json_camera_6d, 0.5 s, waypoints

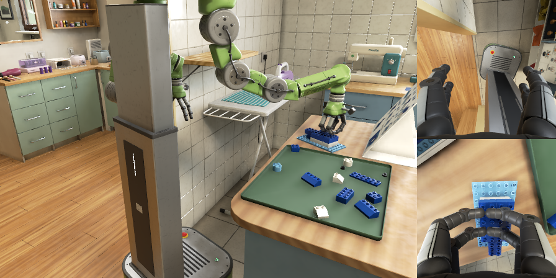R 533 -22 1359, 1 93 38, -84 21 -51, 0, tips 19 -10 128, 18 6 128, -18 7 128, -18 -8 128. L -155 -120 1548, 0 92 38, 81 22 -55, 126, tips 18 74 147, 18 -74 147, -18 -74 147, -18 74 147. Base. Camera 549, -1 -93 -38
{"right": {"position": [0.533, -0.022, 1.359], "rotation": [0.549, 0.310, -0.776, -0.836, 0.213, -0.506], "gripper": 0.000, "thumb": [0.019, -0.010, 0.128], "index": [0.018, 0.006, 0.128], "middle": [-0.018, 0.007, 0.128], "ring": [-0.018, -0.008, 0.128]}, "left": {"position": [-0.155, -0.120, 1.548], "rotation": [0.593, -0.309, 0.743, 0.805, 0.222, -0.550], "gripper": 0.126, "thumb": [0.018, 0.074, 0.147], "index": [0.018, -0.074, 0.147], "middle": [-0.018, -0.074, 0.147], "ring": [-0.018, 0.074, 0.147]}, "base": [0.000, 0.000, 0.000]}

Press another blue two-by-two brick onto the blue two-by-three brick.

{"right": {"position": [0.530, -0.026, 1.357], "rotation": [0.549, 0.308, -0.777, -0.836, 0.214, -0.505], "gripper": 0.027, "thumb": [0.019, -0.022, 0.132], "index": [0.018, 0.022, 0.130], "middle": [-0.018, 0.022, 0.131], "ring": [-0.018, -0.022, 0.131]}, "left": {"position": [-0.157, -0.120, 1.548], "rotation": [0.593, -0.310, 0.743, 0.805, 0.221, -0.551], "gripper": 0.126, "thumb": [0.018, 0.074, 0.147], "index": [0.018, -0.074, 0.147], "middle": [-0.018, -0.074, 0.147], "ring": [-0.018, 0.074, 0.147]}, "base": [-0.001, 0.000, 0.000]}
